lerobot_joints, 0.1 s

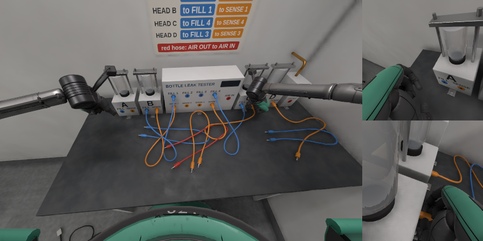R joints 96 47 -120 82 -123 71 -35, 585 -374 872, 32 9 -94, 1 -100 -9, 0, tips 13 37 104, 19 57 108, 7 45 62, -10 43 56, -22 42 51. L joints 86 74 -92 128 42 -84 119, 462 292 978, 21 -16 -96, -58 -82 1, 14, tips 17 -27 107, 17 -67 108, 6 -44 74, -10 -40 66, -21 -39 59. Torso joints 301. Base. Head 0 47. Camera 109 0 1351, 63 0 -78, 0 -100 0
{"right_j1.pos": 95.7, "right_j2.pos": 47.4, "right_j3.pos": -120.2, "right_j4.pos": 81.9, "right_j5.pos": -122.5, "right_j6.pos": 70.8, "right_j7.pos": -34.6, "right_grip.pos": 0, "right_thumb_x.pos": 12.6, "right_thumb_y.pos": 36.5, "right_thumb_z.pos": 104.1, "right_index_x.pos": 18.6, "right_index_y.pos": 57.5, "right_index_z.pos": 108.0, "right_middle_x.pos": 6.6, "right_middle_y.pos": 45.4, "right_middle_z.pos": 62.1, "right_ring_x.pos": -10.3, "right_ring_y.pos": 43.3, "right_ring_z.pos": 56.1, "right_little_x.pos": -21.8, "right_little_y.pos": 42.2, "right_little_z.pos": 50.8, "left_j1.pos": 85.6, "left_j2.pos": 74.5, "left_j3.pos": -92.5, "left_j4.pos": 128.4, "left_j5.pos": 42.1, "left_j6.pos": -84.4, "left_j7.pos": 118.8, "left_grip.pos": 14, "left_thumb_x.pos": 16.8, "left_thumb_y.pos": -26.9, "left_thumb_z.pos": 106.6, "left_index_x.pos": 17.2, "left_index_y.pos": -67.1, "left_index_z.pos": 107.5, "left_middle_x.pos": 6.3, "left_middle_y.pos": -43.7, "left_middle_z.pos": 73.9, "left_ring_x.pos": -10.0, "left_ring_y.pos": -40.4, "left_ring_z.pos": 65.9, "left_little_x.pos": -21.0, "left_little_y.pos": -39.4, "left_little_z.pos": 59.3, "t1.pos": 301.1, "forward.pos": 0.0, "left.pos": 0.0, "turn_left.pos": 0.0, "pan.pos": 0.1, "tilt.pos": 47.0}

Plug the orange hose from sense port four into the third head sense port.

{"right_j1.pos": 95.5, "right_j2.pos": 46.7, "right_j3.pos": -119.9, "right_j4.pos": 80.9, "right_j5.pos": -122.1, "right_j6.pos": 70.7, "right_j7.pos": -34.9, "right_grip.pos": 0, "right_thumb_x.pos": 19.0, "right_thumb_y.pos": 57.6, "right_thumb_z.pos": 92.0, "right_index_x.pos": 23.5, "right_index_y.pos": 35.9, "right_index_z.pos": 92.7, "right_middle_x.pos": 6.6, "right_middle_y.pos": 45.8, "right_middle_z.pos": 62.4, "right_ring_x.pos": -10.4, "right_ring_y.pos": 43.3, "right_ring_z.pos": 56.0, "right_little_x.pos": -21.3, "right_little_y.pos": 42.2, "right_little_z.pos": 50.9, "left_j1.pos": 85.6, "left_j2.pos": 74.4, "left_j3.pos": -92.5, "left_j4.pos": 128.3, "left_j5.pos": 42.1, "left_j6.pos": -84.4, "left_j7.pos": 118.8, "left_grip.pos": 14, "left_thumb_x.pos": 16.8, "left_thumb_y.pos": -26.2, "left_thumb_z.pos": 106.2, "left_index_x.pos": 17.3, "left_index_y.pos": -67.2, "left_index_z.pos": 107.2, "left_middle_x.pos": 6.3, "left_middle_y.pos": -43.8, "left_middle_z.pos": 73.6, "left_ring_x.pos": -10.0, "left_ring_y.pos": -40.4, "left_ring_z.pos": 65.7, "left_little_x.pos": -20.7, "left_little_y.pos": -39.4, "left_little_z.pos": 59.2, "t1.pos": 301.1, "forward.pos": 0.1, "left.pos": 0.0, "turn_left.pos": 0.0, "pan.pos": 0.1, "tilt.pos": 47.0}
